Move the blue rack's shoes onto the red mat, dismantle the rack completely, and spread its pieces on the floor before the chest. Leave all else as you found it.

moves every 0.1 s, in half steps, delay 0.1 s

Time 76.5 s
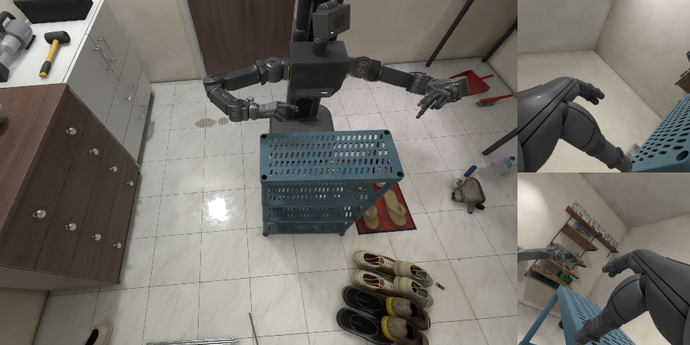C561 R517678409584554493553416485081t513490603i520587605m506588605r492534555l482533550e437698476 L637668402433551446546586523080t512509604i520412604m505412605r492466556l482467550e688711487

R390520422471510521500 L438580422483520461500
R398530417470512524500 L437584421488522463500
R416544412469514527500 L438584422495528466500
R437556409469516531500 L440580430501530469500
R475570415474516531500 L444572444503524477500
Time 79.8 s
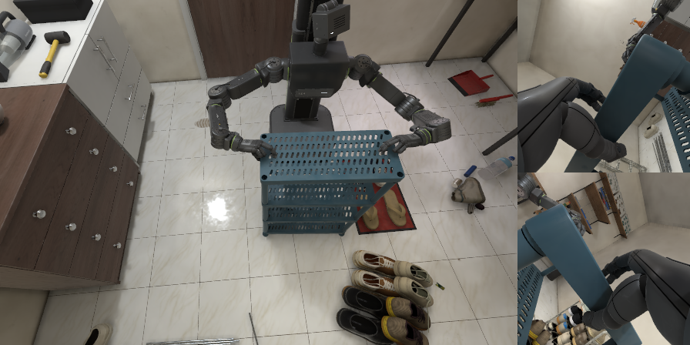C561 R499700376562567459573432500052t514511604i519578606m505574605r492534553l482533548e444702462 L615697376442570459577564501058t513495604i520422605m505426605r492466553l482467548e669717455

Rt500524495i500485500r500500498 Lt500490500
R502494503m500484497r500500498l500500498 L498494501t500488500i500507501m500504500r500499499
R504484503r500500498l500500498 L498484501
R504468503 L498468501501500497500t500486500i500508501m500505500r500500498l501500499
R504452503t498524495m500486498r500500498l500500498 L499450503
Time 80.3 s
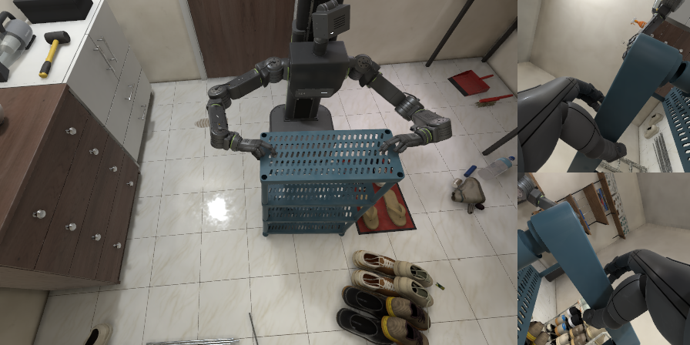C561 R499699376563566459572431500050t515512604i519577606m505572605r492534550l482534545e444702462 L615695376442570459577564501057t514495604i519423605m505428605r492465552l482466547e669717454

R506442522 L501442522t499483499i500509500m500504499l500500498
R510440554501498506500 L505446557500500500500t498483499i500510500m500505499r500499499
R513454589499498507500t496523495m501488498r499501499l500501499 L511462593498500501500t497482498i500511500r500499499
R517476616 L514486618t497481498m500505499e565506587
R520494629499498507500 L516506631498502501500t497480498i501512500m500506499r500500499l500499499e572506611
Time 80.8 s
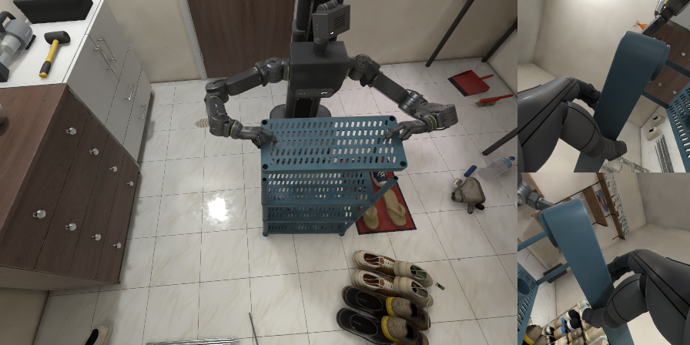C561 R500689385562567459573432500049t516513604i518577606m504571605r492534548l482534544e442698466 L616686386442570458577564501054t515493604i519423605m505429605r492465549l482466545e672714457

R521506635t495523495i501485500r500501499l500501499 L515516636501502502500
R519506632 L514518632t496480498i501514500m501508499
R517504621501496506500 L513514621
R517500608t494523495r500501499 L508510608t496478497i500515500m501508499r500499499l501500499e535476611
R513500580 L504506580e518488573
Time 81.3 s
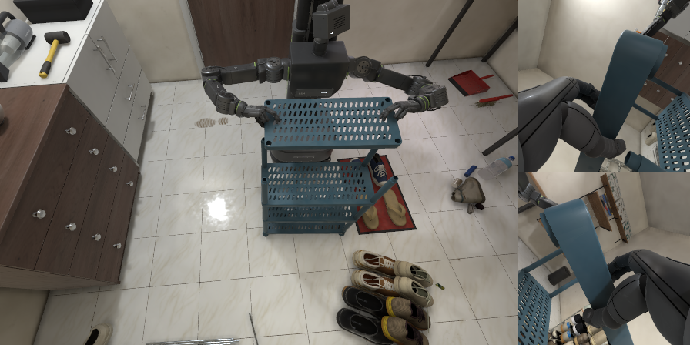C561 R503689411561568459574433500049t516513604i519577606m505571605r492536547l482535543e433697490 L620688412441568457575566502052t515491604i519423605m505430604r492465549l481465544e687713485

Le507500537
Rt493523494 L498504522
R504500507
Lt495478497r499500499
L497500506500502496500
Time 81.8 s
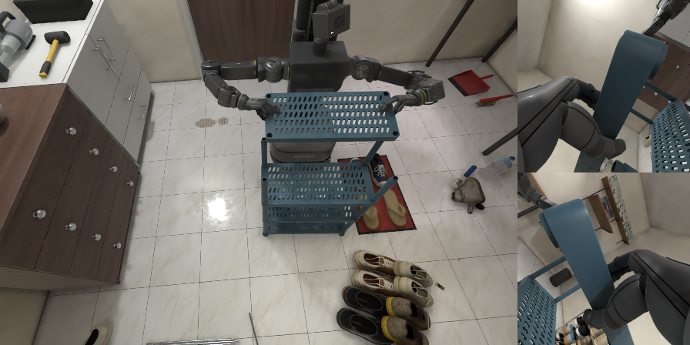C561 R504689418561568459574433500049t515512604i519577606m504570604r492536547l482535542e432695499 L621689420440568458575567502052t515491604i519423605m505430604r492464548l482465543e689713494

Rt493524495i502486500
R505500504
Lt494478497i501515500
R505498504 L497498504
R504488503t493525494i501487500m502490499e501492490 L497490504e503476501
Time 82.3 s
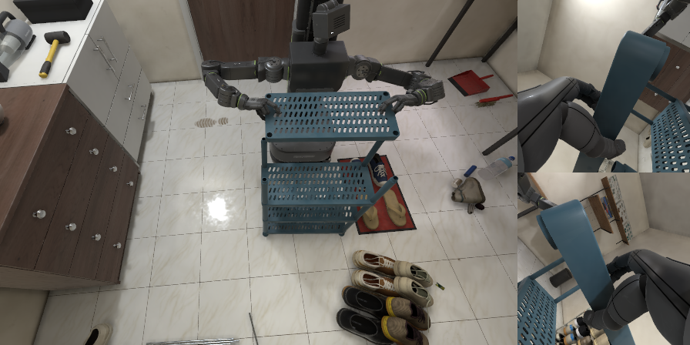C561 R504689419561568459574433500049t514511604i519576606m504570604r492536547l482535542e432695499 L621689420440568458574567501052t514491604i519424605m505430604r491464547l482465543e689713494

R504474503e501476490 L497474504e503460501
R504456503e501460490 L497456504e503444501
R505440504e500450488 L497440504t494477497i500514500e503430498
R505438504e500448488 L497438504e503428498
R504440503e500448488 L497442504e502432499
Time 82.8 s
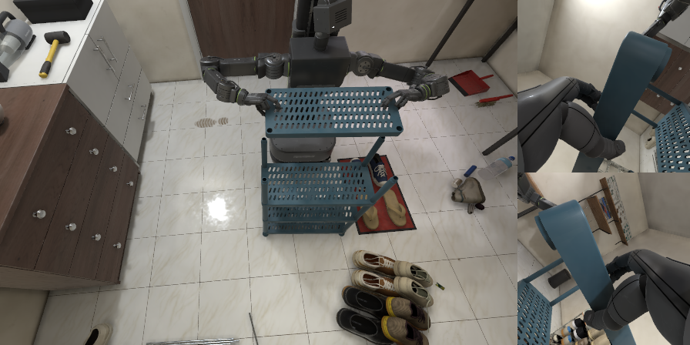C561 R504682419562568459574432500049t514511604i519576606m504570604r492536547l482535542e432690499 L621682420440568458574567501052t513492604i520424605m505430604r491464547l482465543e689707494

R504444503e500448488 L498446505e503434501
R504446503t492525494e501448490 L498448505e503436501
R505452504e501448493 L498450505e503440501
R505452504e501448493 L496450505e502440499
R504458503e501448493 L496458505t494476496m501508500e501444502
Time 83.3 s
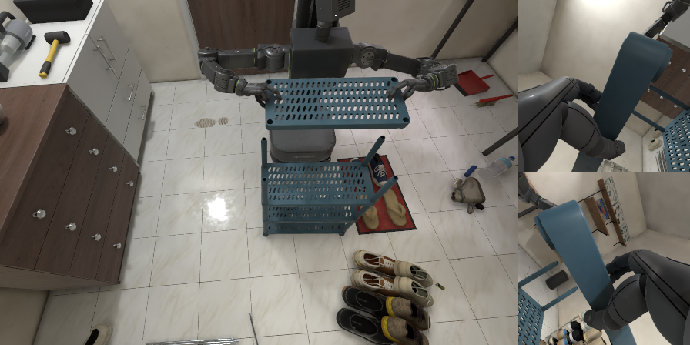C561 R504669419562567459574432500049t513511604i519576606m504571604r492536547l482535542e432679498 L621669420440568458574567501052t513492604i519424605m505430604r491464547l482465543e689695494

R504470503e502458495 L496470505e501456502
Le501472502
R505496504
L498500505
hold
hold
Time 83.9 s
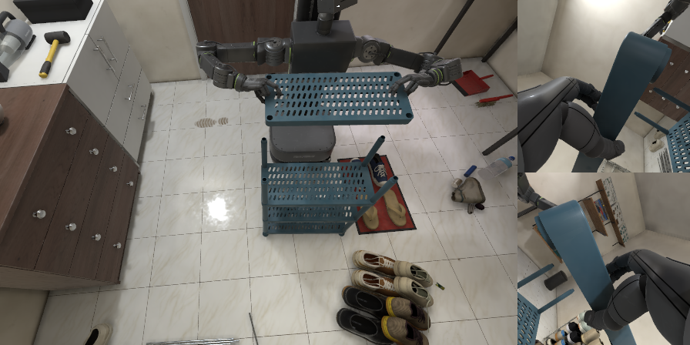C561 R504665418562567459574432499049t513511604i519576606m504571604r492536547l482535542e432671499 L621665420439568458574567502052t513491604i519424605m505430605r491464547l482465543e689689494

hold
B501498498
B502493491
B504485482
Lt493477496 B506477473
B508469464
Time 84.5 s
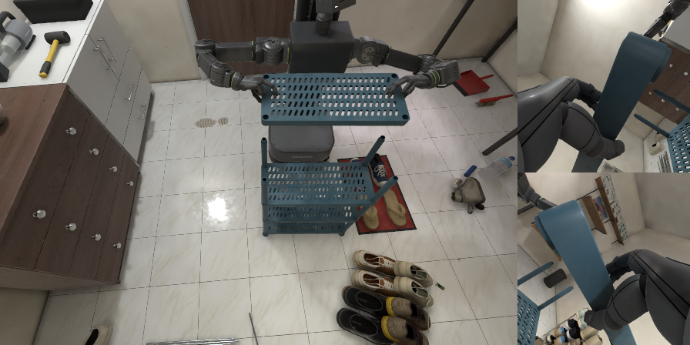C561 R499664419560568458574433497049t513511604i519576606m504571604r492536547l482535542e428671502 L615665417438567460574568499052t513491604i519424605m505430605r491464547l482465543e685689489

B509462456
R500500504499496507500 B510456448
B511450441
B513444435
B513440430
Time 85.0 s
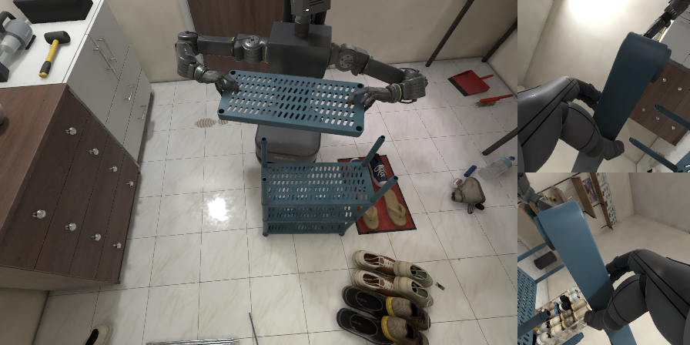C561 R459664428552568448572433484050t513511604i519576606m504571604r492536547l482535542e405671521 L573665405432567471572567486052t512491604i519424605m504430605r491464547l482465543e655689463

Rt491525494 B513437425
L498498508499502494500 B514434422
B515432421
B514432420
B514432420
